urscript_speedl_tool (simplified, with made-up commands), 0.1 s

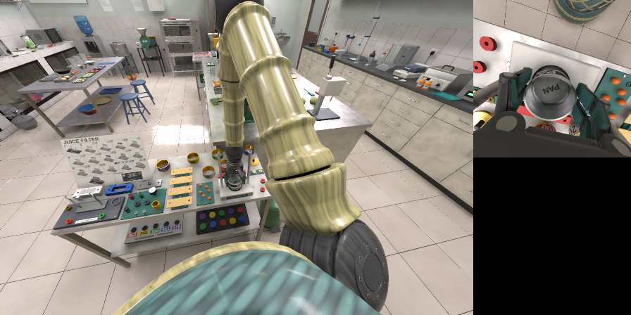R -9 712 546, 1 100 -1, -98 0 -19, 80. Base. Head -41 44. Camera 802, 0 69 72, 100 0 0

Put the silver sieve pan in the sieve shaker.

speedl(in_tool([0.007, -0.002, 0.023, 0.00, 0.00, 0.00]), a=5)
rq_move(96)
set_base([0.000, 0.000, 0.00])
set_head([0.00, 0.00])
